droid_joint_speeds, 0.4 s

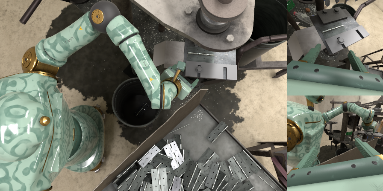R joints 22 50 34 123 -65 109 -93, 349 -275 1036, -10 99 -6, 95 11 29, 110. L joints 141 19 -119 93 110 -111 -32, 666 199 978, 54 54 -65, 70 -72 -2, 80. Torso joints 151. Camera 505 -49 1743, -1 22 -98, 100 -3 -1

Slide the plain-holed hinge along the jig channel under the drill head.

[0.00, 0.00, 0.00, 0.00, 0.00, 0.00, 0.00, 0.00, 0.02, -0.10, 0.26, -0.16, 0.12, 0.05, -0.36, 0.04, 0.000]
